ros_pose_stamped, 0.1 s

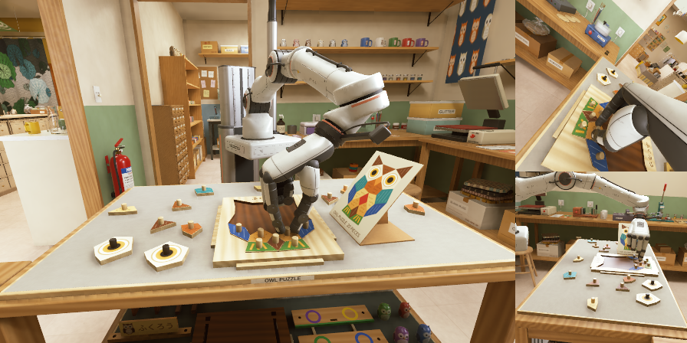R 738 -300 873, -2 -2 -100, -43 -90 3, 1, tips 21 49 177, 23 78 179, 9 64 91, -15 60 82, -31 58 74. Base. Camera 1107 -564 1119, -85 45 -27, 48 88 -1
pose: {position: {x: 0.7376, y: -0.3004, z: 0.8731}, orientation: {x: 0.975, y: -0.220, z: -0.008, w: 0.013}}
gripper: {position: 0.0007}
thumb: {thumb_x: 0.0212, thumb_y: 0.0486, thumb_z: 0.1769}
index: {index_x: 0.0229, index_y: 0.0776, index_z: 0.1789}
middle: {middle_x: 0.0091, middle_y: 0.0635, middle_z: 0.0912}
ring: {ring_x: -0.0146, ring_y: 0.0597, ring_z: 0.0818}
little: {little_x: -0.0306, little_y: 0.0581, little_z: 0.0743}
base: {forward: 0.0000, left: 0.0000, turn_left: 0.000}

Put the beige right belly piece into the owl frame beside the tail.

pose: {position: {x: 0.7387, y: -0.3006, z: 0.8721}, orientation: {x: 0.975, y: -0.220, z: -0.008, w: 0.013}}
gripper: {position: 0.0000}
thumb: {thumb_x: 0.0212, thumb_y: 0.0506, thumb_z: 0.1769}
index: {index_x: 0.0229, index_y: 0.0756, index_z: 0.1789}
middle: {middle_x: 0.0091, middle_y: 0.0629, middle_z: 0.0918}
ring: {ring_x: -0.0144, ring_y: 0.0593, ring_z: 0.0818}
little: {little_x: -0.0299, little_y: 0.0580, little_z: 0.0746}
base: {forward: -0.0001, left: 0.0000, turn_left: 0.000}
